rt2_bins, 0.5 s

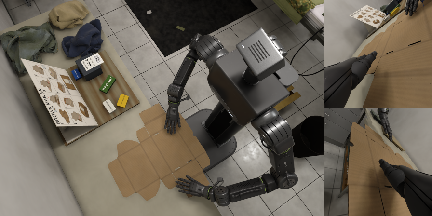R 270 -130 821, 7 8 -99, 60 79 11, 21, tips 47 87 63, 22 119 84, 5 122 93, -14 120 84, -33 101 74. L 388 225 833, 13 -16 -98, -63 75 -20, 23, tips 46 -87 63, 23 -120 82, 4 -126 89, -15 -120 83, -34 -104 70. Base. Camera 596 178 2189, -21 -28 -94, -85 53 3

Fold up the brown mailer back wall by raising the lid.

0 113 150 113 115 138 151 181 128 128 128 128 128 127 128 131 125 128 129 127 128 128 128 205 153 124 122 124 93 178 128 128 128 128 128 128 128 128 128 128 128 128 128 128 128 128 128 128
